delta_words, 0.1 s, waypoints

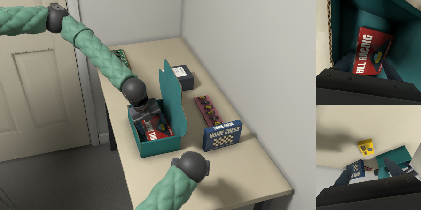R 109 847 728, 7 74 67, -100 0 10, 88. L -17 898 981, 32 94 10, 91 -33 25, 85. Base. Camera 944, 0 63 78, 100 0 0

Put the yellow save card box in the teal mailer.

R up 1 tipaway 0 L left 9 up 28 tipaway 0 B499500500
